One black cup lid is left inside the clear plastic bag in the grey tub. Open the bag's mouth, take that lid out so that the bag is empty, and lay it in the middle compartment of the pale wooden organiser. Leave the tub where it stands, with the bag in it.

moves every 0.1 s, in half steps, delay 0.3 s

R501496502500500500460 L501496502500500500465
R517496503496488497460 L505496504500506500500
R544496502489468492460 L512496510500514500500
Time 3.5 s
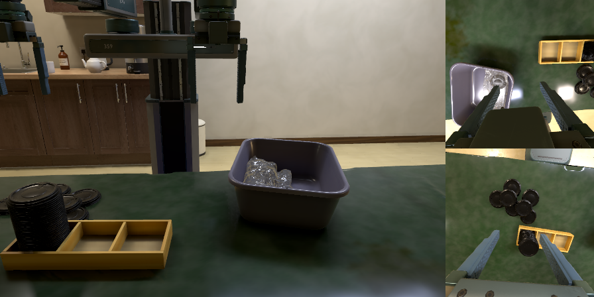C520 R392528406499600500600501509080e393465432 L501528389500600500400500490080e497465414

R573494503482446487460 L522496516500524500500
R595490501477430482460 L531496520500530500500
R606486502476422479460 L533496521500534500500
R607482503475422477469 L533496521500536500500
R608478505475422477500 L531496520500534500500
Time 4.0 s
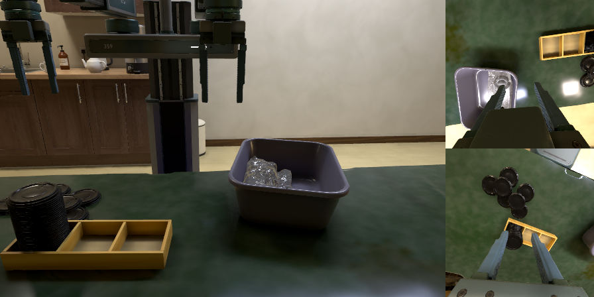C520 R403527406508599492592496539038e398465436 L504528391500600500400500504050e500465416

R608474505474420480500 L531496520500534500500
R609472507474420480500 L532496522500534500500
R608470510473420478500 L532496522498536501500
R607468508463426481500 L532496522498536501500
R606464504449434484500 L533496521500534500500
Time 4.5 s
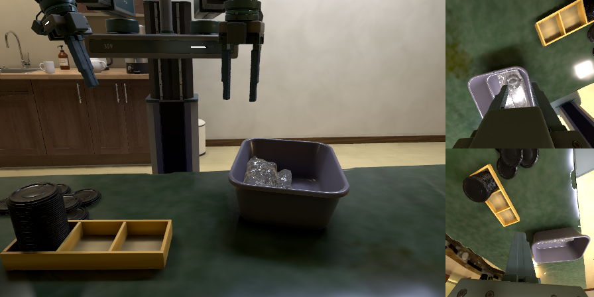C520 R430523407534593485546497589000e408465441 L512528395500600500406500533045e507465421

R606460504441438485500 L532496522499534498500
R605454502439442486500 L532496522499534498500
R605450502438442485500 L532496522500534500500
R606446504438442485500 L531496520500536500500
R605444507438442485500 L531496520500536500500
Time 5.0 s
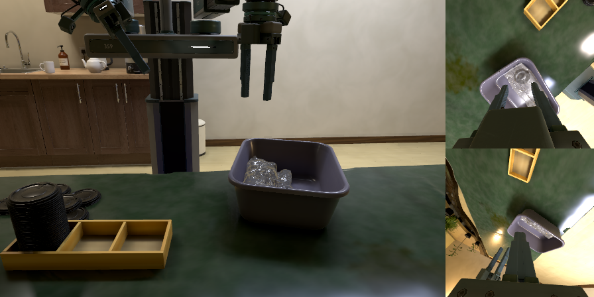C520 R463514408559578481478538590000e420465444 L522528402500600499424500565045e515465426

R606442509438442485500 L532496522500534500500
R594448508444448486500 L528496519500530500500
R575458506453458488500 L523496515500526500500
R546470506470472490500 L514496511499516498500
R516484505487488496500
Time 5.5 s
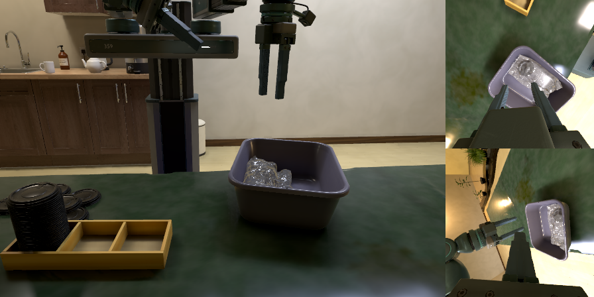C520 R493501409580557480450580533000e434465446 L531528407499600500449500586045e523465431

hold
L498496501500500500500
R498496501
hold
L497496504
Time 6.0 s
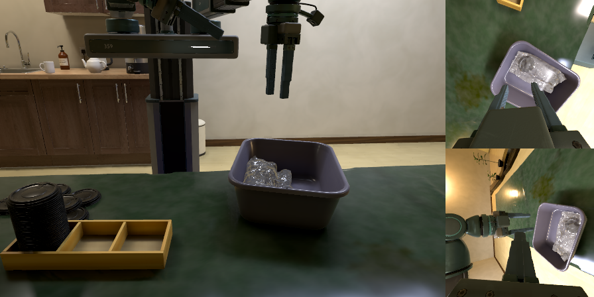C520 R501497410585550485451587508000e440465444 L534528409500600499458501591045e525465433

R497496504
hold
hold
R498496501
R498498501 L499498503
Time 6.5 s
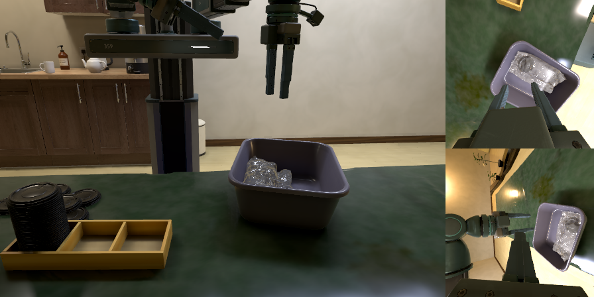C520 R501497410585550484451587508000e440465444 L534528409500600500458500591045e525465433

R499504503e499508498 L499504503e499508498
R499514503e499518498 L499514503e501518497
R499522503e499528498 L498524501e500528496
R498530501e499534498 L498532501e500534496
R498538501e499540498 L498538501e501540497
R499544503e501542497 L499544503e501542497
R499552503e504544498 L499552503e499544498
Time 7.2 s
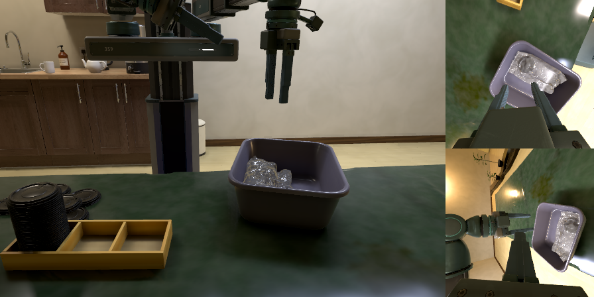C520 R501500410585550484451587508000e440468444 L534531409500600500458500591045e525468433

R499552503e504544498 L499554503e501544497
R499548503e501544497 L498554501e501544497
R499544503500500496500e499542498 L498552501e501542497
R499546503e501544497 L499554503e501544497
R498546501e501544497 L499554503e499544498
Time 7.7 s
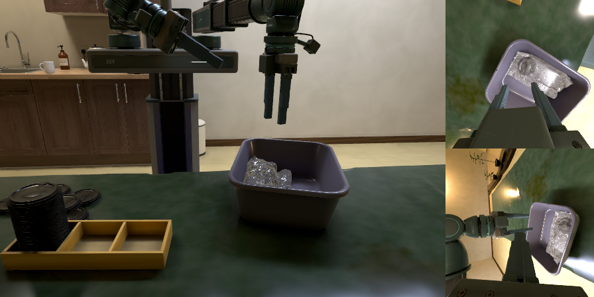C520 R501513410584551485449586509000e440480443 L534543409500600500458500591045e525480433

R498546501e499544498 L499554503e501544497
R499546503e500544500 L498554501e501544497
R499546503e500544500 L498554501e500544496
R499546503e500544500 L498554501e501544497
R498546501e499544498 L499554503e501544497
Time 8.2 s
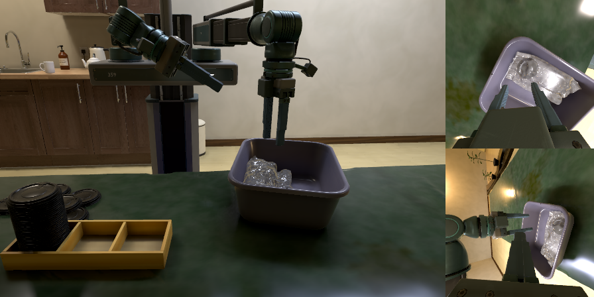C520 R501525409584551485449586509000e440493443 L534556409500600500458500591045e525493433

R498546501e499544498 L499554503e501544497
R499546503e500544500 L499554503e501544497
R499544503e500544500 L498552501e501544497
R499544503e500544500 L498552501e500544496
R498546501e499544498 L498552501e501544497
